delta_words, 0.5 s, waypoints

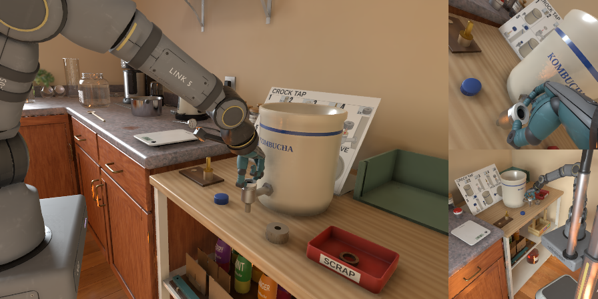R 68 260 601, 1 100 0, 66 -1 75, 18, tips 13 16 90, 14 56 91, 5 37 55. Base. Camera 1203, 1 28 96, 100 -3 0

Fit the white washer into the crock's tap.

R right 0 open 5t499496500i500503500m500500500 B500500500
